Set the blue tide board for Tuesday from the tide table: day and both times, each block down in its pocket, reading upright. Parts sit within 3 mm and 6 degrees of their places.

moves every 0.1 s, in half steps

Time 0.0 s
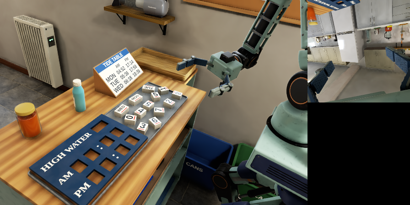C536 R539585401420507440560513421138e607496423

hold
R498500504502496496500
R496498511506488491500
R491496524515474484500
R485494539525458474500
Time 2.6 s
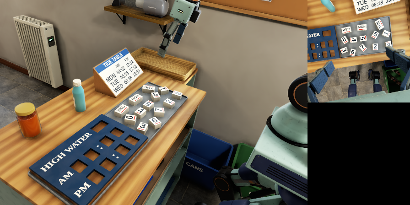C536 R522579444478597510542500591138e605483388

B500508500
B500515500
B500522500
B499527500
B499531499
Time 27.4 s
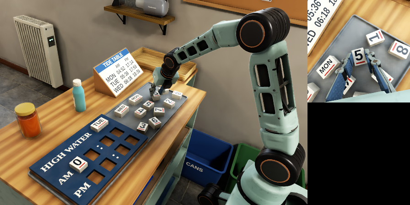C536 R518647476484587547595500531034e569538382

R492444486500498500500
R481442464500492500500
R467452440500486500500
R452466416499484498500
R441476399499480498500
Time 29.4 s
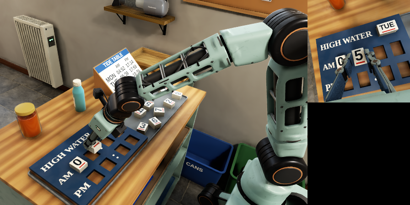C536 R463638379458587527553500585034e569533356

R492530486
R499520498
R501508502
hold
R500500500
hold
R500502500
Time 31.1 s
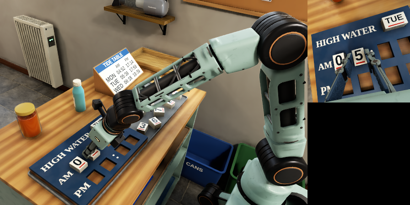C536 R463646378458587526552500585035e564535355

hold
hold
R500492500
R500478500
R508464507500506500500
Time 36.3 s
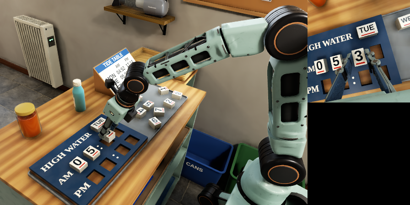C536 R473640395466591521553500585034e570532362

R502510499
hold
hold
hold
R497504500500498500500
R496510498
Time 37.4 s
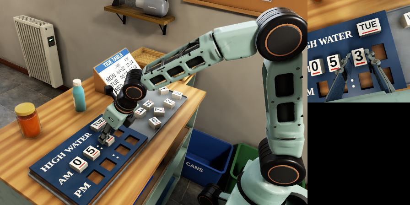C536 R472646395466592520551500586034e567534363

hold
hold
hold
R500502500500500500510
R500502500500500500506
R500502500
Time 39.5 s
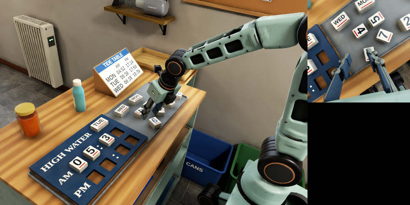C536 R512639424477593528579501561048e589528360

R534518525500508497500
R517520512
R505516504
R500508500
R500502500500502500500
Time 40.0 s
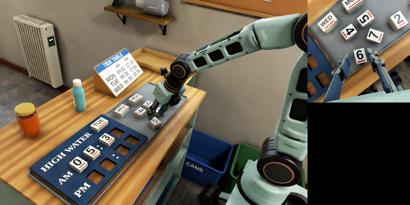C536 R517643427479593529581500558048e588528362

hold
hold
R500508500
R503518500
R503526500
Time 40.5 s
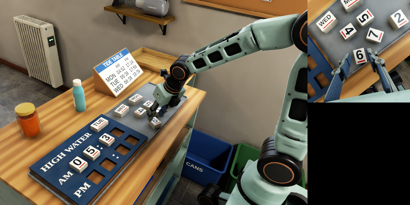C536 R517645427479593529582500558048e587528362

R502528499500502500500
R500524500
R500518500
R500510500
hold
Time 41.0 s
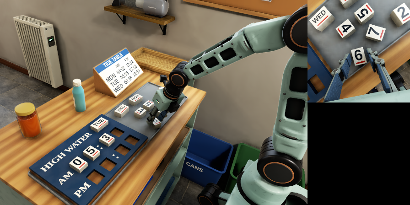C536 R517650427480593529582500557048e584529364

hold
R500500500500500500483
hold
hold
hold
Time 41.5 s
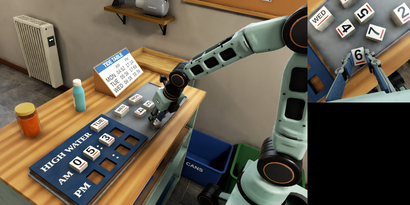C536 R517650427480593529582500557035e584529364

R500498500
R500488500
R500474500500500500495
R496452498500498500500
R489436496500496500500
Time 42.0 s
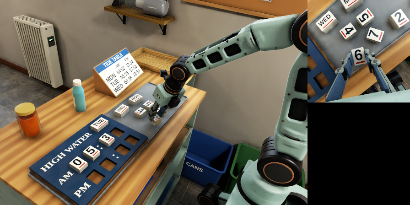C536 R517643427479593529582500558034e587528362

R475440487500492500500
R456454475500486500500
R432468463500478500500
R413480451500472500500
R402494446500468500500
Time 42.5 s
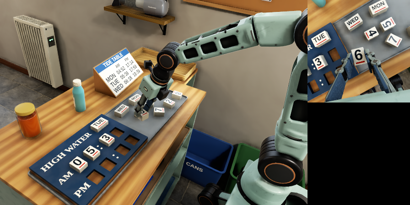C536 R500633418475594525569500572034e587528361

R402500446500468500500
R415508454500472503500
R431516459500478503500
R455528474500486503500
R474536485500492500500
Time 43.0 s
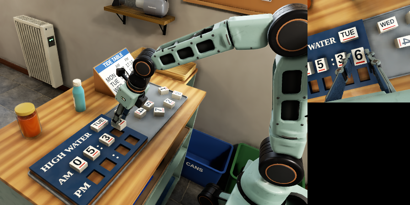C536 R481637408470594519553500585034e575531364

R491532494500496500500
R499524498
R501512502
hold
hold
hold
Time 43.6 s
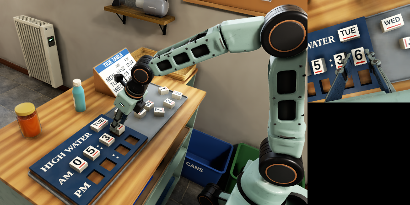C536 R480642407470593519552500585034e572532365

R499504498500498500500
R499508498499496498500
R499510498
R497510500500498500500
R499516498
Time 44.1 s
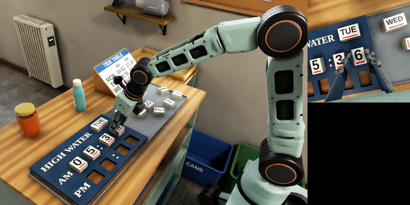C536 R480644407470594518551500586034e570533366

R500518500
R500512500
hold
hold
R502504499499500498510
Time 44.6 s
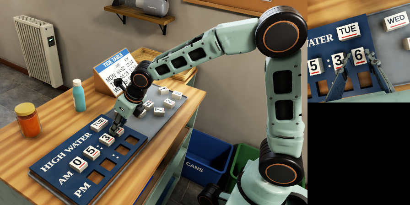C536 R480646407470594518551500586035e569533366

R502504499499500498506
R500502500500500500500
hold
R501490502
R500478503
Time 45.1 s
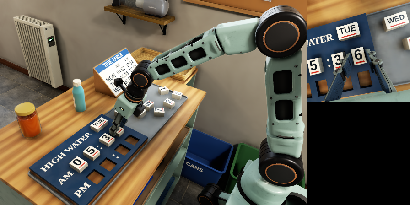C536 R480645407470594518551500586041e570533366

R506466511500496500500
R515460526500492500500
R531464554500484500507
R548476584500474500500
R561486604500466500500
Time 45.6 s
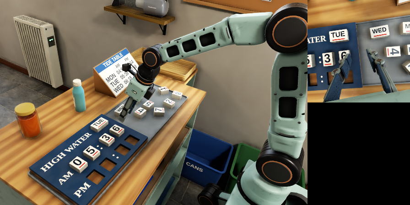C536 R488637421467594513537500593048e576532369

R564494612501462502500
R567500615501462502500
R569502618501462502500
R567504615500462500500
R568504617500462500500
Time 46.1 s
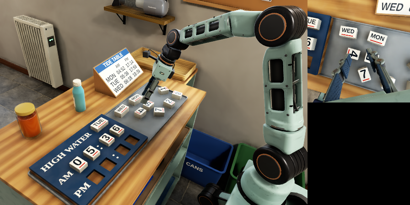C536 R507636452464593500502501600048e580535386

R569506618501462502500
R568508617501462502500
R564508612501462502500
R562510609501464502500
R555512596501470502500
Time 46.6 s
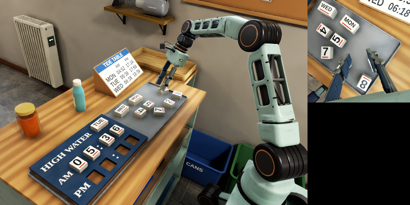C536 R525638483464592486467501594048e583551412

R542516576503476500500
R529518551503484500500
R511520524
R504516509502498499500
hold
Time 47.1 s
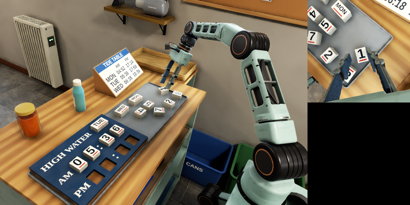C536 R530643492466592483457500590048e584562423

hold
hold
R495504504
R495510506
R495516506
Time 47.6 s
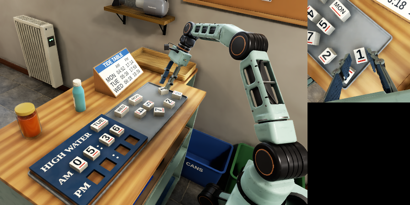C536 R529644493466593484457500590048e583563423

R496518505
R497522502
R500522500
R500520500
R500514500501498502483
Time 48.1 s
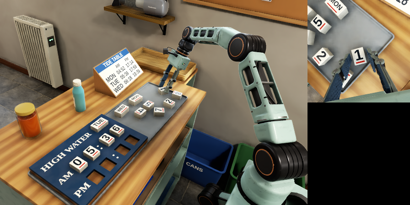C536 R529650493466593484457500590048e583565425

hold
R500500500500500500500
R500500500
R500498500
R502486499
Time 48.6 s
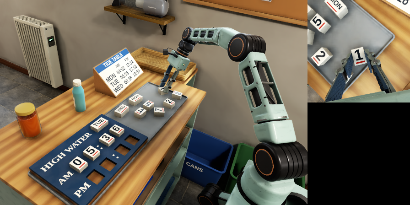C536 R529650493466592484457500590034e583566425

R499470496500500500495
R493454488500502500500
R487444472500506500500
R475446441500512500500
R464458412500518500500
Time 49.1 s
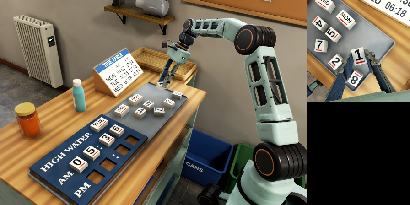C536 R525637484464592486463499593034e584556417

R454472392499522498500
R449480383497524500500
R447488377497524500500
R449490376500524500500
R450494377500524500500
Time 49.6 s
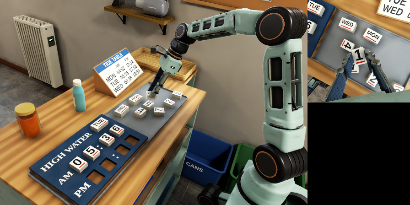C536 R511633452462592496486499599034e584537391

R449496376497524500500
R450498377497524500500
R449496376497524500500
R448496379500524500500
R448500379500526500500
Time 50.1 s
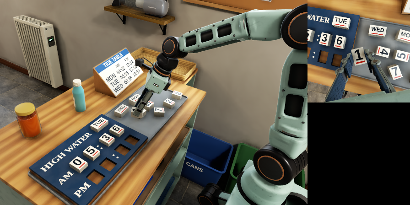C536 R497633418462593504509499600034e586530369

R449500376498526501500
R448500379497524500500
R446502375497526500500
R447502377498526501500
R449504376497526502500
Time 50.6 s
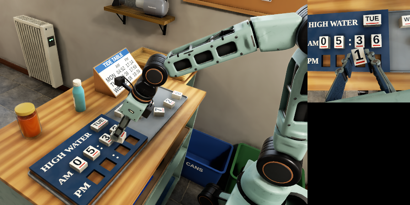C536 R482633385464592513533499594034e585529360

R448506379497526502500
R450510385498524501500
R456514395498522501500
R468522421498516501500
R479528448498512501500
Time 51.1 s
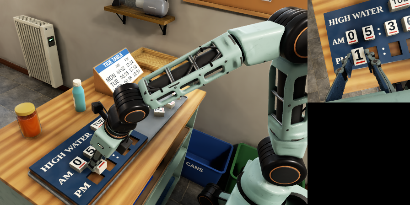C536 R471637358467592520550499587034e572531357

R488530474
R496526491497502500500
R502516499
hold
hold
